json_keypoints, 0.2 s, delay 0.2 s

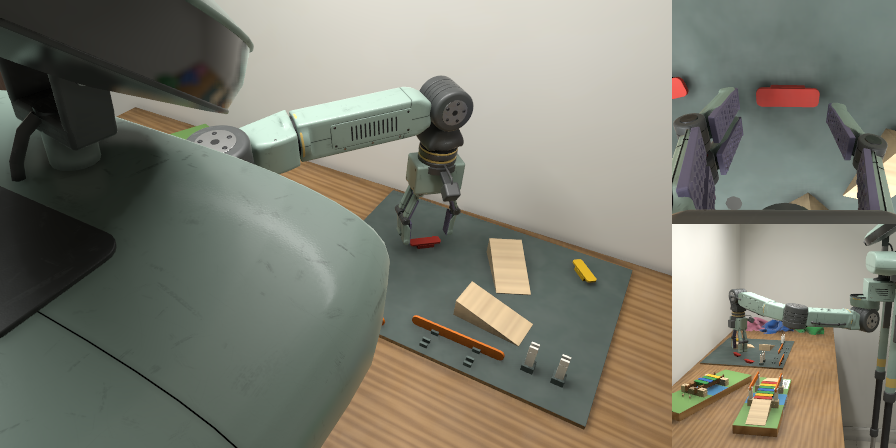R 802 -9 53, 0 1 -100, 66 -75 0, 72. Base. Camera -31 -273 693, 71 38 -60, 49 -87 2
{"arm": {"points": [802.2, -9.7, 172.7, 771.9, 25.4, 52.9, 833.0, -43.4, 52.6]}, "base": [0.0, 0.0, 0.000]}

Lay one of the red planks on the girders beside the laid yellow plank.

{"arm": {"points": [802.0, -13.9, 164.2, 772.0, 21.1, 44.2, 832.5, -48.2, 44.1]}, "base": [0.0, -0.2, 0.000]}
